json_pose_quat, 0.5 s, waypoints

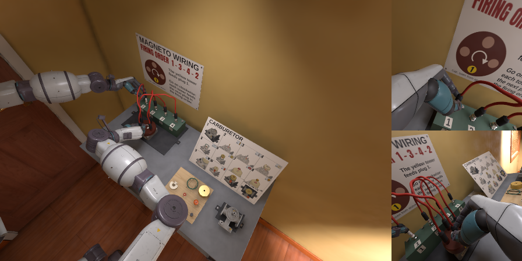R 694 342 138, 60 50 -62, 62 -78 -3, 3, tips 21 43 153, 24 75 156, 9 56 79. L 844 501 168, 38 -67 -64, -83 -55 8, 2, tips 20 -43 154, 24 -75 156, 9 -55 79. Base. Camera 454 -230 953, 45 34 -83, 68 -73 8
{"right": {"position": [0.694, 0.342, 0.138], "rotation": [0.154, -0.852, -0.291, -0.406], "gripper": 0.003, "thumb": [0.021, 0.043, 0.153], "index": [0.024, 0.075, 0.156], "middle": [0.009, 0.056, 0.079]}, "left": {"position": [0.844, 0.501, 0.168], "rotation": [0.233, 0.807, -0.411, 0.355], "gripper": 0.002, "thumb": [0.020, -0.043, 0.154], "index": [0.024, -0.075, 0.156], "middle": [0.009, -0.055, 0.079]}, "base": [0.000, 0.000, 0.000]}

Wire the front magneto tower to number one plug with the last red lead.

{"right": {"position": [0.695, 0.341, 0.127], "gripper": 0.000, "thumb": [0.023, 0.060, 0.148], "index": [0.026, 0.058, 0.151], "middle": [0.009, 0.056, 0.078]}, "left": {"position": [0.844, 0.500, 0.157], "gripper": 0.000, "thumb": [0.023, -0.060, 0.148], "index": [0.026, -0.060, 0.151]}}
